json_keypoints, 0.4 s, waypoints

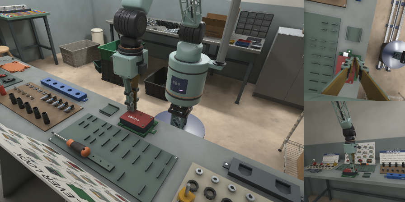R 715 20 914, 0 0 -100, -100 -4 0, 7. Base. Camera 1242 420 1386, -72 -41 -56, -52 85 5
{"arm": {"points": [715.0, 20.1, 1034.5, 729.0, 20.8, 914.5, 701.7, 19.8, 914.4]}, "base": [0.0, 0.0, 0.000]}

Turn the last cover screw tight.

{"arm": {"points": [715.4, 20.4, 1035.5, 723.5, 14.6, 915.5, 707.2, 26.1, 915.5]}, "base": [0.0, 0.1, 0.000]}
